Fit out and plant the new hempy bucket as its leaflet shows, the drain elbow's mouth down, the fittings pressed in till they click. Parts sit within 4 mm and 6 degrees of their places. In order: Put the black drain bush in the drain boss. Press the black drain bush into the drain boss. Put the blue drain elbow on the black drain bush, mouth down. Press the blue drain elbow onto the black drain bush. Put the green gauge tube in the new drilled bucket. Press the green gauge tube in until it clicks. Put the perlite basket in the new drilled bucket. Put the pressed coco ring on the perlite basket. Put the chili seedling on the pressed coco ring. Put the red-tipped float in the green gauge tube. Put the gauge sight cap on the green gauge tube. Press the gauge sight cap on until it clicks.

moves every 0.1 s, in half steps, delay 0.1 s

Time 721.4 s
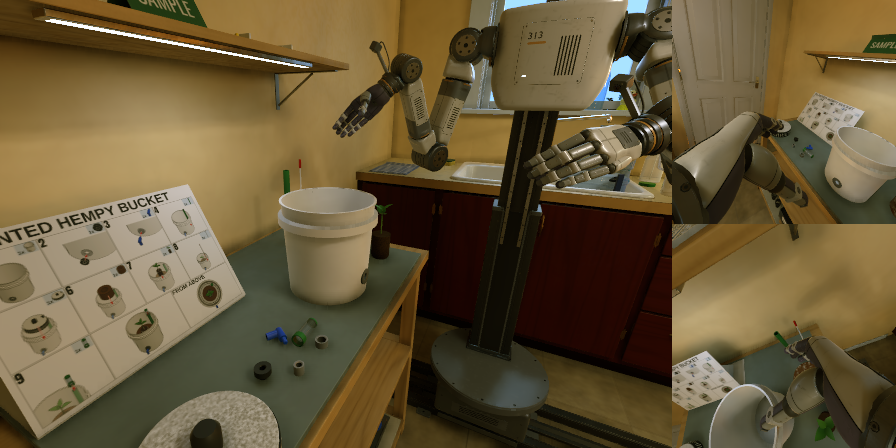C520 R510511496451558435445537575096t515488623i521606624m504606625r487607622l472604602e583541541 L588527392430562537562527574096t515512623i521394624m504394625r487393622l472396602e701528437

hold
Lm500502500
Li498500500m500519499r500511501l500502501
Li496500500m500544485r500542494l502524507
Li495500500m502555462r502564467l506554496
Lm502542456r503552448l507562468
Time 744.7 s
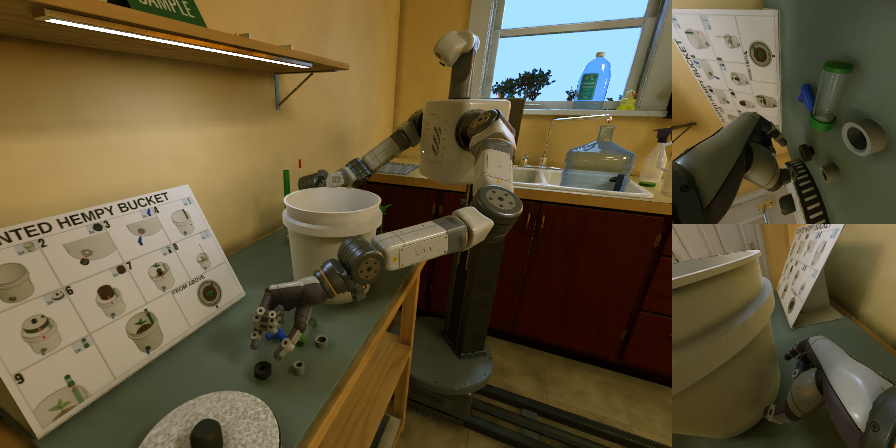C520 R482594467540572443418500442054t515500624i515594626m506544574r490540566l478539559e522565582 L471599367462558428589500454020t515478624i515428625m506457574r490459566l479461559e584555420

L497520494
L495526492
L495524494498498500500
L497516494
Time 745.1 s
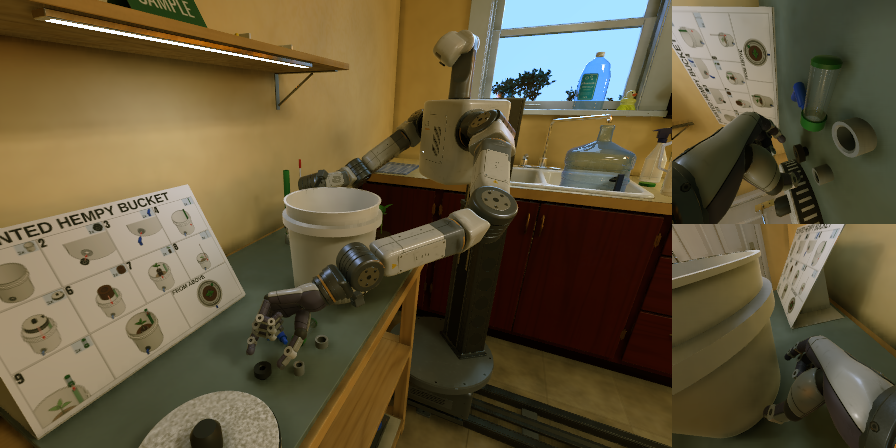C520 R482594467540572443418500443054t515500624i515594626m506544574r490540566l478539559e522565582 L470603366462558428589500454033t515486624i515420625m506457574r490459566l479461559e581557422

L498508498500500500500
hold
hold
hold
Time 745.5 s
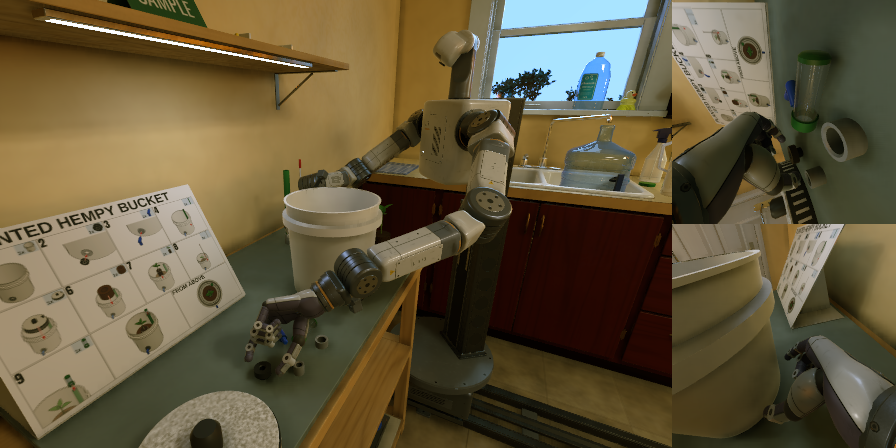C520 R482594467540572443418500443054t515500624i515594626m506544574r490540566l478539559e522565582 L470604365463558428589500454033t515486624i515420625m506457574r490459566l479461559e580557422

L500502500t500494500i500505500
L500506498
L498510498
L498510496t500496500i500504500
L498508498t500497500i500504500
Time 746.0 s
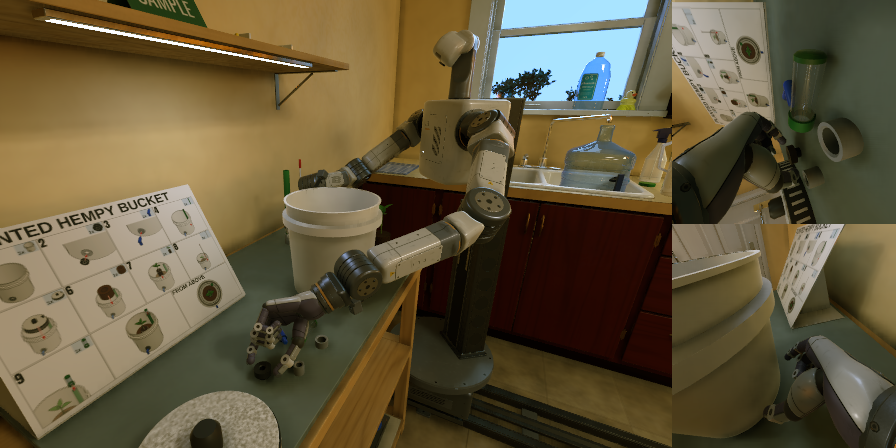C520 R482594468540572443418500443054t515500624i515594626m506544574r490540566l478539559e522565582 L470605365463558428589500454026t515481624i515425625m506457574r490459566l479461559e580557423

Lt500497500
Lt500497500i500504500
Lt500496500i500504500
Lt500496500
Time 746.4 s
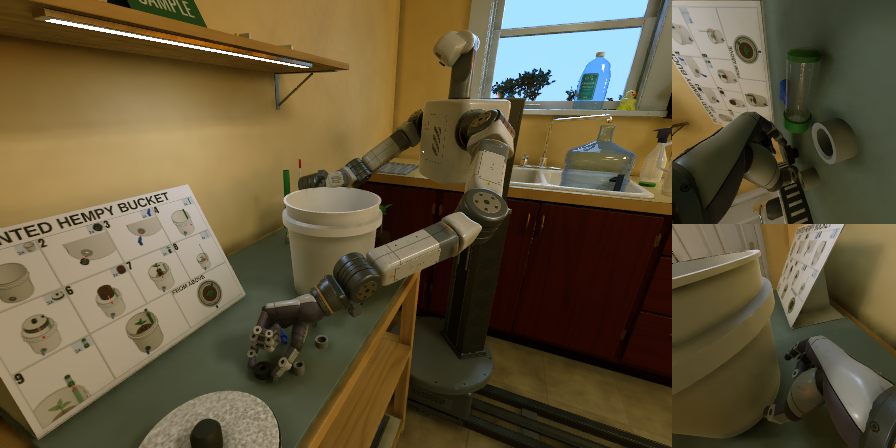C520 R482594467540572443418500443054t515500624i515594626m506544574r490540566l478539559e522565582 L470606365463558428589500454020t515478624i515428625m506457574r490459566l479461559e579558423

Lt500496500i500504500
Lt500496500i500504500
Lt500496500
Lt500497499
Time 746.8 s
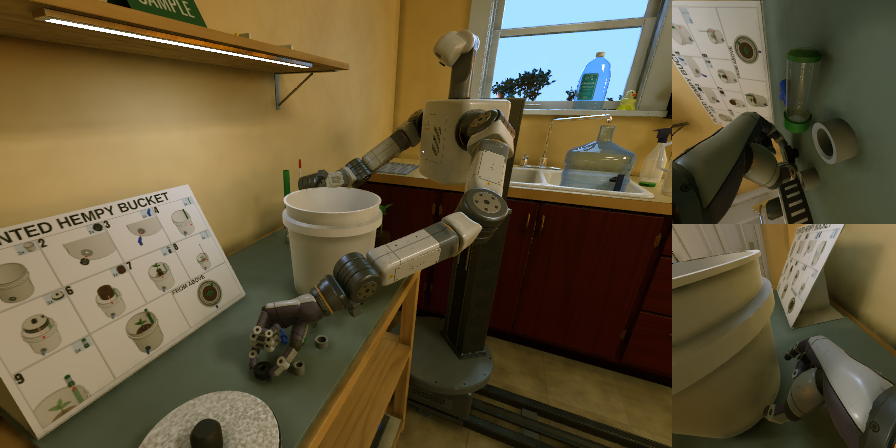C520 R482594467540572443418500443054t515500624i515594626m506544574r490540566l478539559e522565582 L470606365463558428589500454015t515474624i515432625m506457574r490459566l479461559e579558423

Lt500491498i501509498m500500498r500500498l500499498
Lt501486496i502515496m500500497r500500497l501500497
Lm500500497l501499497
Lt501485496i502516496m500500497r500500497l501499497
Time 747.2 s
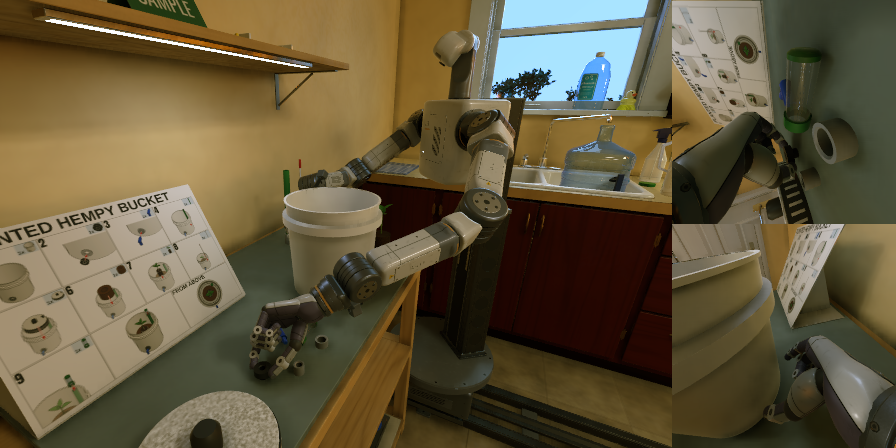C520 R482594467540572443418500443054t515500624i515594626m506544574r490540566l478539559e522565582 L470606365463558428589500454013t515472624i515433625m506457572r490459564l479461558e579558423

R500502498 L500496500m500500497r500500497
R502504496e496494500 L500490500m500500497l500500498
R505508492e494492500 L500478500500500502500t501485496m500500497r500500497l500500498
R507510489e494492496 L502462500502498504500
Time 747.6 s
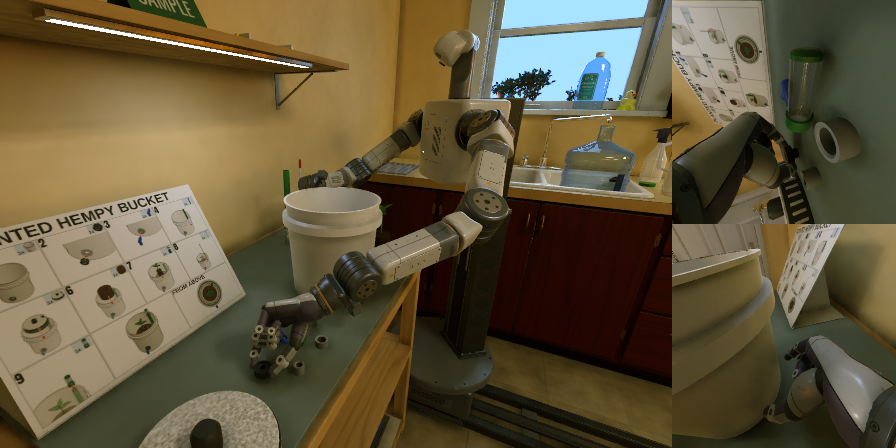C520 R482594467540572443418500442054t515500624i515594626m506544574r490540566l478539559e521564582 L470605365463558428589500454012t515472624i515433625m506457568r490460561l479460554e580557423

R509512487e497492492 L508452503507496509500m500500497r500499497l500499498
R511508487e497492494 L518446505515494515500
R509506491e496492496 L529450512520490520500
R507502493e494490498 L539458519526488522500m500499498r499499498l500499499
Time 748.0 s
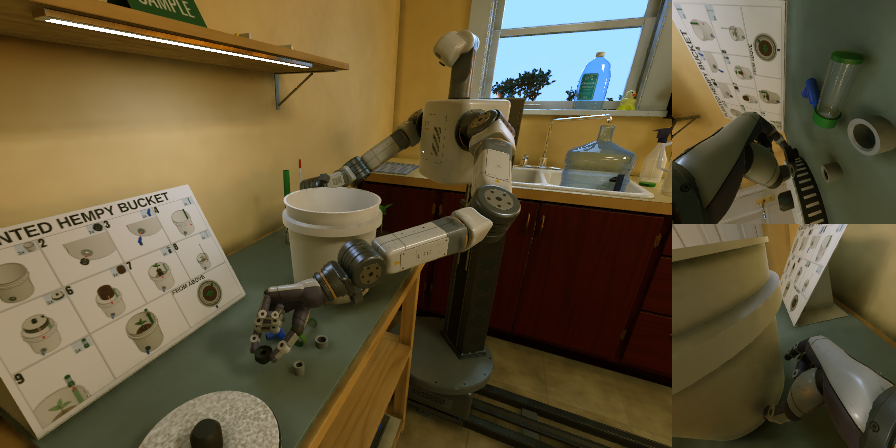C520 R484596464540572443418500442054t515500624i515594626m506544574r490540566l478539559e521563580 L472595365460560430590510458012t515472624i515433625m506457565r491459558l479459552e588555418

Re494490500 L546468524528488522500
L554476528532488521500
R500500500502500500500 L558482533535488519500
R500500500 L563488537535488519500
